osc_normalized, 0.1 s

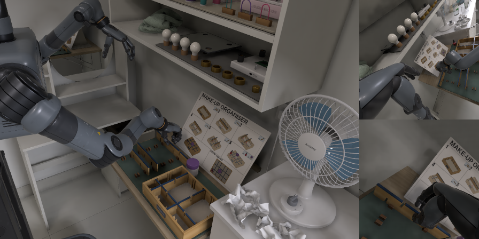R 614 93 850, 7 2 -100, 98 21 8, 15, tips 17 31 123, 25 63 124, 6 62 124, -13 40 67. L 430 302 1213, 0 0 -100, -92 39 0, 96, tips 17 13 122, 29 -106 123, 6 -107 125, -18 -107 121. Base. Camera 178 -911 1669, 36 76 -54, 92 -39 6

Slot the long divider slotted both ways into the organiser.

[0.001, 0.000, -0.022, 0.000, 0.000, 0.000, 0.82, 0.000, 0.006, 0.000, -0.001, -0.007, 0.000, 0.000, -0.011, 0.001, 0.000, 0.000, 0.000, 0.000, 0.000, 0.000, 0.000, 0.000, 0.000, -1.00, 0.000, 0.000, 0.000, 0.000, 0.000, 0.000, 0.000, 0.000, 0.000, 0.000, 0.000, 0.000, 0.000, 0.000, 0.000]
